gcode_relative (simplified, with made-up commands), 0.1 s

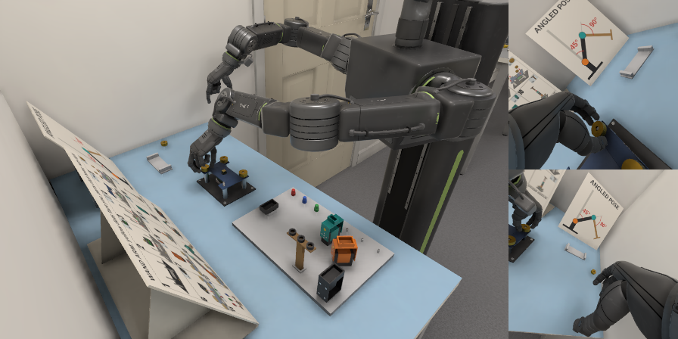R 473 -340 151, 0 0 -100, 100 0 0, 42, tips 13 2 105, 12 76 106, 5 37 62, -8 34 56, -18 33 50. L 576 -102 52, 0 0 -100, -99 -13 0, 27, tips 13 -20 104, 20 -59 106, 5 -59 105, -8 -34 55, -18 -33 50. Base. Camera 634 656 557, -21 -79 -57, -96 29 -4

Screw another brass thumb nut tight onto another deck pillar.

T1 G91 G1 X0.0 Y0.0 Z0.0 A0.0 B0.0 C0.0 S42.2
T2 G91 G1 X0.0 Y0.0 Z0.0 A0.0 B0.0 C0.0 S20.6
T2 M100 (thumb) 0.2 -5.0 0.1
T2 M100 (index) 0.0 5.9 0.0
T2 M100 (middle) 0.0 5.1 0.0
